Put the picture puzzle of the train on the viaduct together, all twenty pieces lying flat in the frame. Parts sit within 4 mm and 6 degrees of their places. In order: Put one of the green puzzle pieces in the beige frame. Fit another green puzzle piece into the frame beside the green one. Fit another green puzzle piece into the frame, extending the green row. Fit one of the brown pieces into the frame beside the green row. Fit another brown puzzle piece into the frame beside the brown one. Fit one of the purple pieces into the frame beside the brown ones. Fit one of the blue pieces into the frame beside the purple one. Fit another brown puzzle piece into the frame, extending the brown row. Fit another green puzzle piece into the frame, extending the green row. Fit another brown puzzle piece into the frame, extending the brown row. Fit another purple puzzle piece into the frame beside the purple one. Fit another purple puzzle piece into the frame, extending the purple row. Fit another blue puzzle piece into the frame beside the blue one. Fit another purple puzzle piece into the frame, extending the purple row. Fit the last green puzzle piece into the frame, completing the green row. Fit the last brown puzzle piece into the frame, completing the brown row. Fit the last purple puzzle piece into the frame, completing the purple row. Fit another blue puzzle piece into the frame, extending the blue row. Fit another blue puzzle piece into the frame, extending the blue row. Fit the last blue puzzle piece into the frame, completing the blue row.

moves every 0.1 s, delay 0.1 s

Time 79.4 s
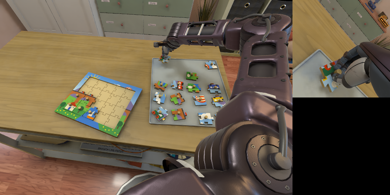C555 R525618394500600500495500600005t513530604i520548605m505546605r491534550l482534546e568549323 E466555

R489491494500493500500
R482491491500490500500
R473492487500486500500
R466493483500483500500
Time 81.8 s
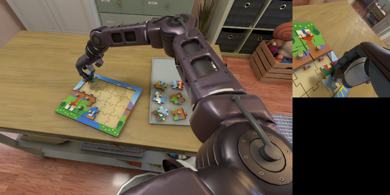C555 R438614356499600498400499500005t513530604i520548605m505546605r491534550l482534546e520554333 E466555

R486508492501491500500
R493507496501495500500
hold
hold
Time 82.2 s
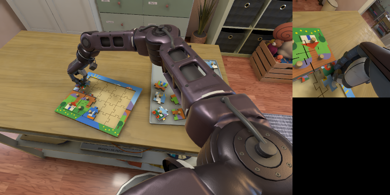C555 R431617353499600498401499486005t513530604i520548605m505546605r491534550l482534546e512559331 E466555

hold
R500504499501500501500
R499508499502500501500
R500511499t499505499r500501499l500500499
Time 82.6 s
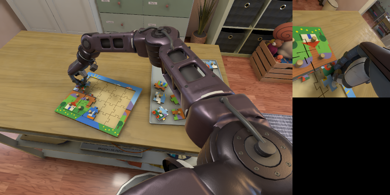C555 R431619353499600499401498486005t513530604i520548605m505546605r491534550l482534546e512559331 E466555

R500511498
R500509499
R499506499
R500504499
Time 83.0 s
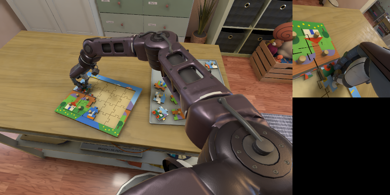C555 R431623353498600500401498485005t512530604i520548605m505546605r491535549l482534545e511562330 E466555

R500504499
R500504499
R499504499
R500502499
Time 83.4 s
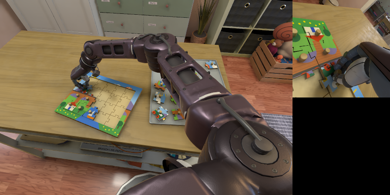C555 R431625353498600500401498486005t512530605i520548605m505546605r491535549l482534545e511563330 E466555

hold
hold
R500499499t500503499i500499499m500498499
Rt500499500i500499500m500499500
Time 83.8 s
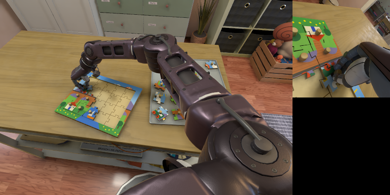C555 R431625353498600500401498486005t512530604i520548605m505546605r491535549l482534545e511564330 E466555

R500497499t500498500i500502500m500502500
R500496499t500496500i500504500m500505500
R500493499t500490500i500511500m500512500r500500501l500500501
R500489498t500490500i500511501m500514500l501499502
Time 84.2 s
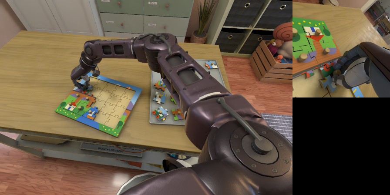C555 R431624353498600500401498486011t512527605i520550605m505549605r491535549l482534545e511563330 E466555

R504482497m500510500r500500502l501498503e508485504
R510476496500499500500t500497500i500504500m500504500
R525476492500497500500r500500502l500500501
R540481489500496500500l500500501
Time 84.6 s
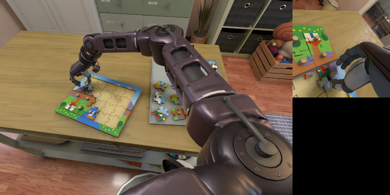C555 R434617352498600500401498485030t512518605i520560606m505561605r492535551l482532548e515558332 E466555

R552489486500495500500r500500502l500500501
R557494484500495500500
R559498483500495499500r500500502l500500501e559492496
R559499484500495499500
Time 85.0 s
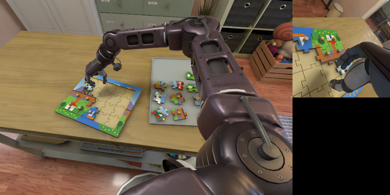C555 R454613346498600501402498478030t512518605i520561605m505561605r492535553l482532549e535554333 E466555

R559500484499495499500
R560500484499494499500r500499501l500501501
R560500484499494499500
R559500484500495499500
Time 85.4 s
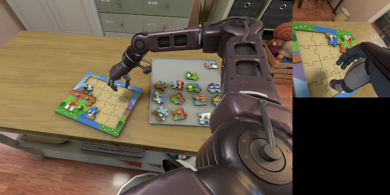C555 R481612339498600500404499471030t512518605i520561605m505561605r492534555l482533550e563553326 E466555

R560500483500495499500
R560500483499494499500
R560500484499494499500
R559501484500495499500
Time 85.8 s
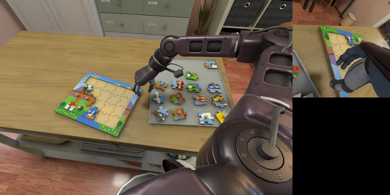C555 R504612333499600500407499464030t512518605i520561605m505561605r492534555l482533550e582552313 E466555

R560501484500495499500
R560500484499494499500
R560500485499494500500
R559500485500495500500
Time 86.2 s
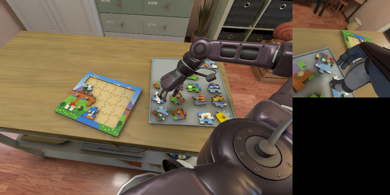C555 R525612327499600500409499458030t512518605i520561605m505561605r492534555l482533550e593551301 E466555

R560500484500495499500
R559500484500495499500e519498460
R559501485499495499500e513493465
R559501485499494499500e509483471
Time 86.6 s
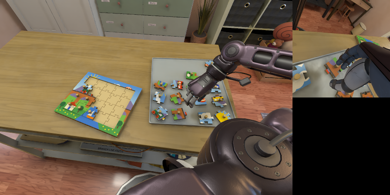C555 R549612321499600501412499452030t512518605i520561605m505561605r492534555l482533550e602549284 E466555

R557503486500494499500e505475479
R551505487500495499500e501474488
R542509490500496499500e498477497
R531512493e497484503
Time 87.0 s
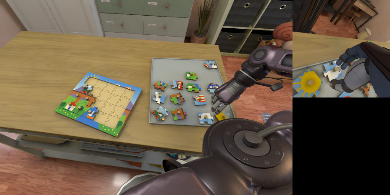C555 R571614315499600500416499446030t512518605i520561605m505561605r492534555l482533550e604541274 E466555

R518512496500498499500e497493507
R508510498
R502506499
hold
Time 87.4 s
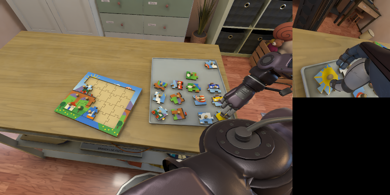C555 R578619313499600500417500444030t512518605i520561605m505561605r492534555l482533550e603537275 E466555

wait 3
R498500501
R497500501
hold
hold
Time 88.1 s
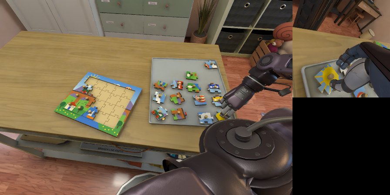C555 R578619313500600500417500444030t512518605i520561605m505561605r492534555l482533550e603537276 E466555

hold
R499505500t500506500i500495500m500495500
R499510501
R499514501t500506500i500495500m500494500
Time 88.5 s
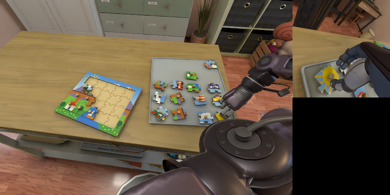C555 R578621314500600500417500444023t512522605i520557605m505557606r492534555l482533550e603538277 E466555

R499515501t500505500i500495500m500494500
R499512500t500504500i500495500m500494500
R498508500t500505500i500495500m500494500
R498504499t500505500i500495500m500495500
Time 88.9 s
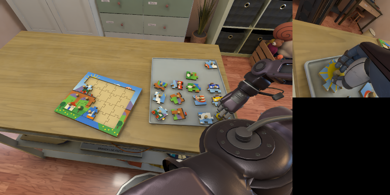C555 R578626314500600500417500444012t513527605i520552605m505550606r492534555l482533550e602540279 E466555

Rt500502500i500499500m500499500
Rt501507498i500497499m500497498r500500499l501500499
Rt501507498i499497499m500496498r500500497l501500498
hold
Rl500500498
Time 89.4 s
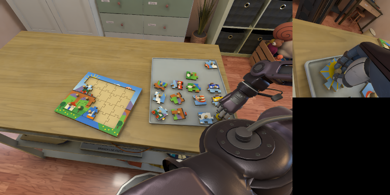C555 R578626314500600500417500444005t513531604i520550605m505548605r492534554l482533549e602540280 E466555

R499496500i500496499r500500498l500500498
R499492500m500498499r500500498
R499486500t500503499i500497499m500499500l500501498
R499480500r500501499l500501499
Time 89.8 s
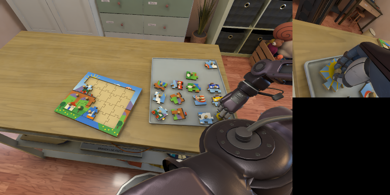C555 R578625314500600500417500444005t513531604i520549605m505547605r492534551l482533547e603540279 E466555

R499474500
R499473500t500504499i499498500
R499481500e500492495
R499492500e499494500
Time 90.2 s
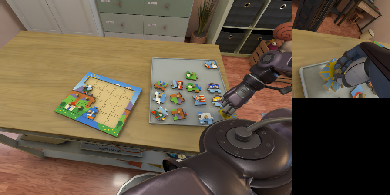C555 R578616314500600500417500444005t513530604i520549605m505547605r492535550l482534546e603536275 E466555

hold
hold
hold
B502503500
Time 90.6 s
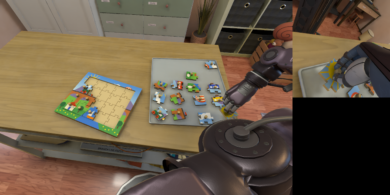C555 R578614314500600500417500444005t512530604i520549606m505547605r492535550l482534546e603535274 E466555

B506512500
B513524500
B520536500
B525545501
